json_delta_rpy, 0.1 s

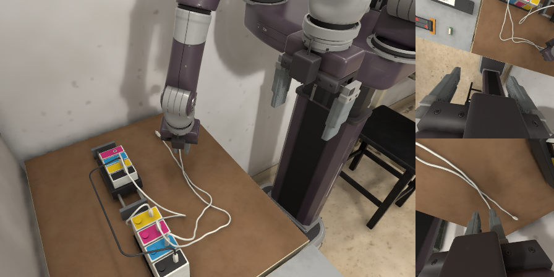R 406 -116 86, -16 -27 -95, 74 -67 7, 20. L 353 189 373, 0 0 -100, 1 -100 0, 94. Camera 709 386 662, -46 -57 -68, -79 61 1

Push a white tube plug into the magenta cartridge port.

{"right": {"position": {"x": -4.4, "y": -9.7, "z": -6.5}, "rotation": {"roll": -2.4, "pitch": 3.3, "yaw": 3.5}}}
